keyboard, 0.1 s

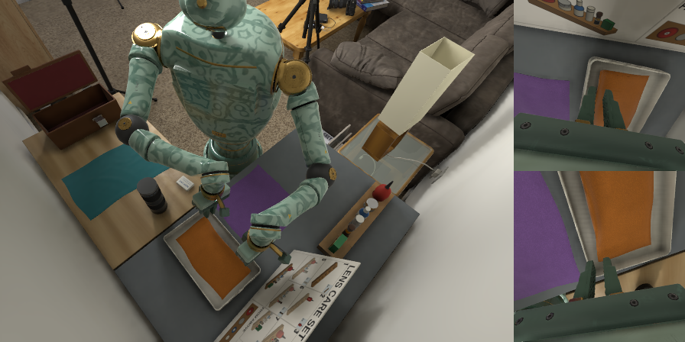R -108 858 365, -14 98 -13, -73 -19 -65, 14. L 30 857 215, -15 98 -14, -73 -20 -65, 13. Base. Camera 935, 5 85 53, 100 -6 0

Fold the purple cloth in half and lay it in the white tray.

R> d12 f1 w18 i1 l1 z10 L> d13 f1 w18 i1 l1 z11
